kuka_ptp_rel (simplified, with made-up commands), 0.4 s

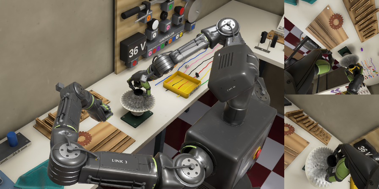R joints 119 39 -120 117 66 -63 86, 492 -138 137, 0 0 -100, 100 -1 0, 28, tips 16 17 106, 16 76 107, 6 44 66, -10 40 58, -22 41 51. L joints 110 47 -107 98 139 -62 130, 467 66 224, -3 -98 -20, 11 -21 97, 0, tips 32 -78 94, 29 -110 121, 5 -40 64, -10 -37 59, -22 -38 55. Torso joints 371. Base. Camera -211 768 1067, 47 -62 -63, -77 -64 5

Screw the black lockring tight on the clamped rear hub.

R: PTP_REL {A1 -1.52, A2 6.79, A3 0.19, A4 -5.99, A5 19.81, A6 18.56, A7 -51.62}
R: GRIP(28.1)
R: SET_middle({middle_x 0.0, middle_y -0.5, middle_z 4.2})
R: SET_ring({ring_x 0.1, ring_y 0.3, ring_z 2.9})
R: SET_little({little_x 0.8, little_y -1.4, little_z 5.3})
